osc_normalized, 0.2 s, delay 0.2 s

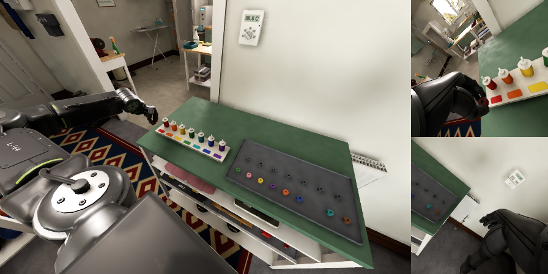R 374 -427 283, 0 0 -100, 100 0 0, 81, tips 13 -10 103, 18 89 104, 3 90 105, -11 90 102, -24 88 86. L 381 588 117, 0 0 -100, -87 -49 0, 14, tips 13 -24 105, 20 -51 105, 5 -50 105, -8 -34 49, -18 -34 45. Base. Head 38 46. Camera 113 49 560, 55 43 -72, 61 -79 0

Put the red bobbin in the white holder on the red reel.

[0.003, 0.001, 0.000, 0.000, 0.000, 0.000, -1.00, 0.000, 0.000, 0.000, 0.000, 0.000, 0.000, 0.000, 0.000, 0.000, 0.000, 0.000, 0.000, 0.000, 0.000, 0.000, 0.118, 0.031, -0.031, 0.000, 0.000, 0.000, 1.00, 0.000, 0.000, 0.000, 0.000, 0.000, 0.000, 0.000, 0.000, 0.000, 0.000, 0.000, 0.000, -0.001, -0.006, -0.004, 0.000, 0.000, 0.000, 0.000, 0.000]
